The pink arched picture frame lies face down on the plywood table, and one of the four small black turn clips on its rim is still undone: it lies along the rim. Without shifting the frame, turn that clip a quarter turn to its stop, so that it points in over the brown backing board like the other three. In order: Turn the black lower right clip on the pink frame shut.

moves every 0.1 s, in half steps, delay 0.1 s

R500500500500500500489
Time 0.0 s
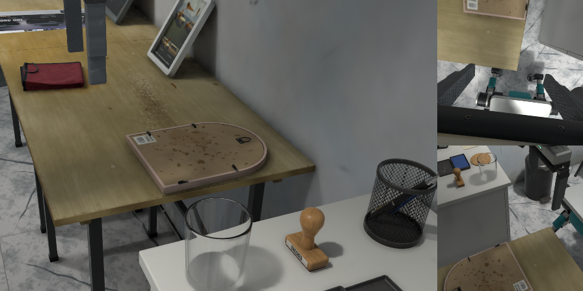C530 R456580444500600500543500410128e394468397

R510508502500494500500
R524518506500484498464
R552546514500464496500
R584576525500442492460
R606604531502426492467
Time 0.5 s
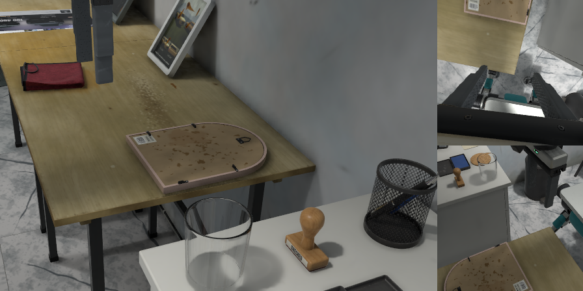C530 R464587446502600500560499420053e399473399

R616620533502418490460
R614626533502418490467
R608630531502420490470
R600634529502426490500
R590638527502432490500
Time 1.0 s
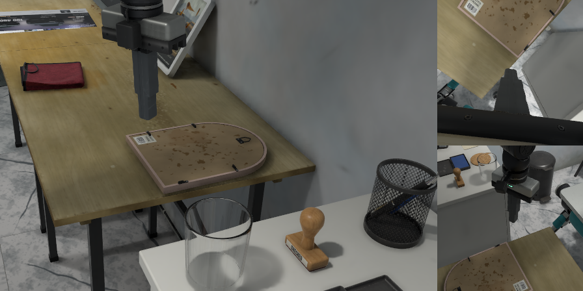C530 R485612452506600503592495460000e417496403

R574622521502446492500
R554598514502462494500
R534562510502478496500
R518534504
hold
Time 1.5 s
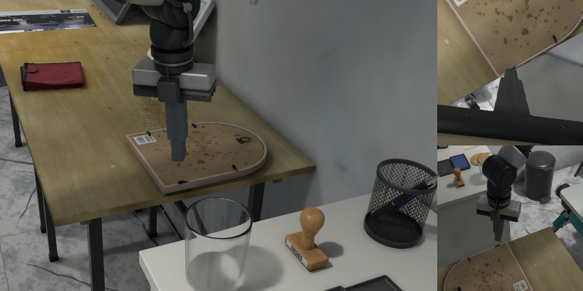C530 R494627455508600505598493481000e425515404

R502506502500498498500
hold
hold
R500500500
R500510500
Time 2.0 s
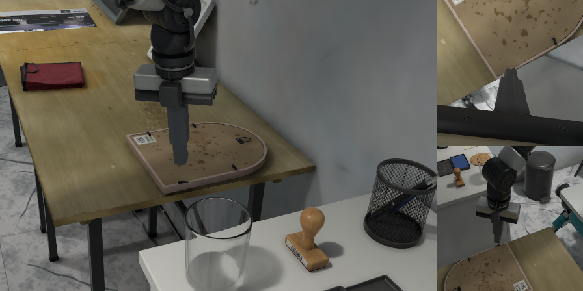C530 R494627455509599505598492481000e425516405

R498524500
R498538500
R498544500
R498542500
R500536500
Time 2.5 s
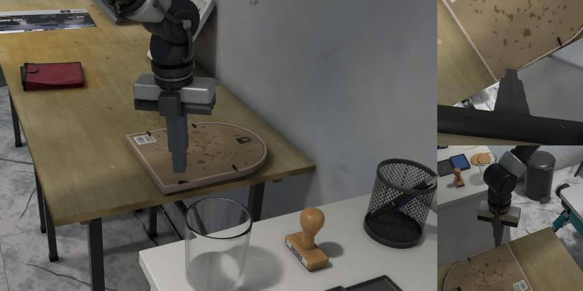C530 R493634455509599505598492481000e425520405

R498532498
R496530498
R496528498
R496528496
R494530498500508502500
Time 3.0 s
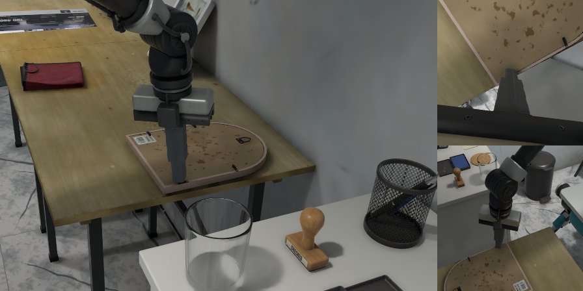C530 R493637455510599506598492481000e426522406

R494530498502518502500
R496530502504538504500
R496530504506558506500
R496530508508580508500
R498530510508596508500
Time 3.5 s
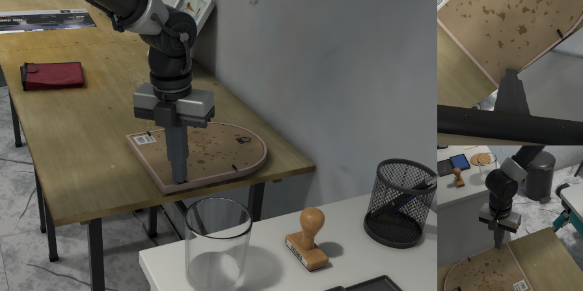C530 R494637456510599506587494451000e425522407

R500530510510604508500
R502530510510608508500
R504530508510610506500
R504530506510610506500
R506532506510610506500
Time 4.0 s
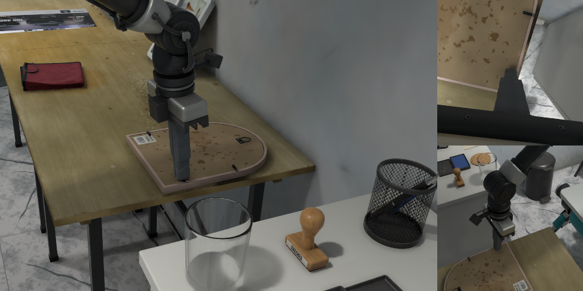C530 R495637457510599505535501406000e423525411

R506532504510610506500
R506532502510602506500
R506532500508592506500
R504532498506572504500
R502532498504552504500
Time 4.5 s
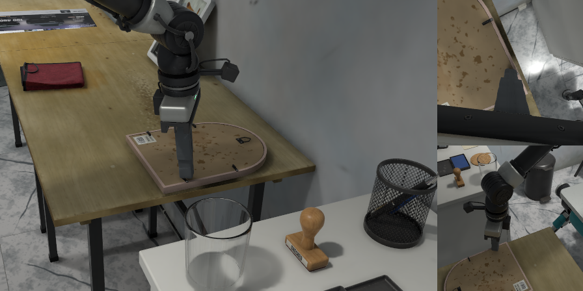C530 R497637458510599505479507403000e422528413

R498530498502532502500
hold
hold
hold
hold
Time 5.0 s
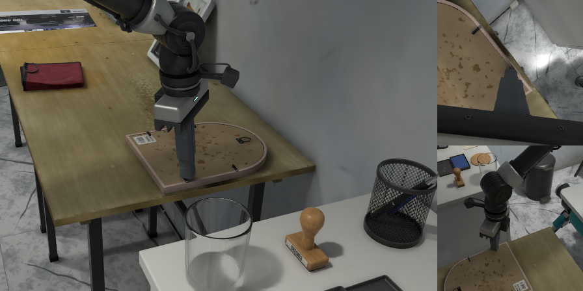C530 R497637458510599505466508406000e422529414

hold
R500510500
R502490502498500502526
R502466502
R498440500500500500540
R492414496502500498540
R484402492500500498540
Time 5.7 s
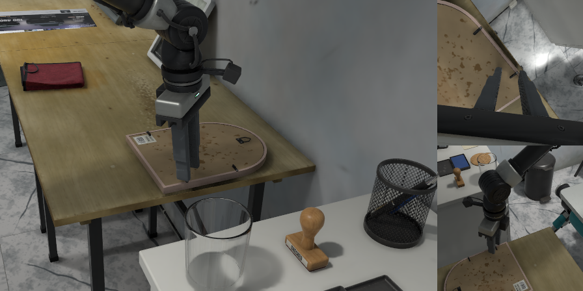C530 R497630458509599505466508406061e421523414

R476400486500500500540
R472404482500500500540
R472420482500500502528
R474438484
R482462490
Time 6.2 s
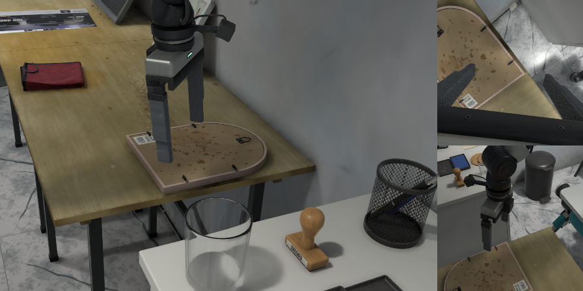C530 R492613455510599505466508407128e416505412

hold
hold
R498498498
hold
hold
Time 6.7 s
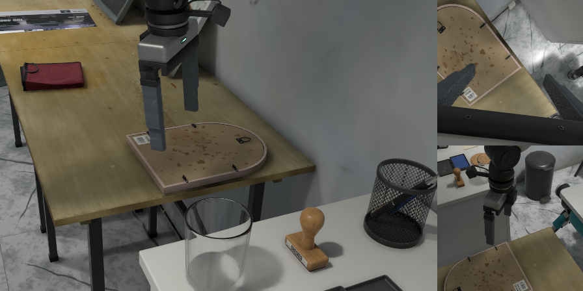C530 R491610454509599505466508406128e415502411

hold
hold
hold
hold
hold
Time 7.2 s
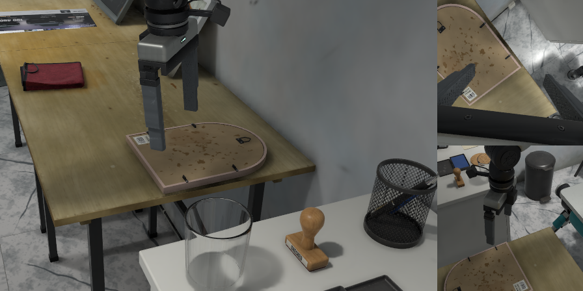C530 R491610454509599505466508406128e415502411

hold
hold
hold
hold
hold
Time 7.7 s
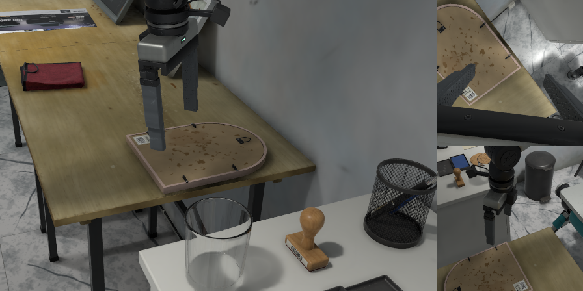C530 R491610454509599505466508406128e415502411

done
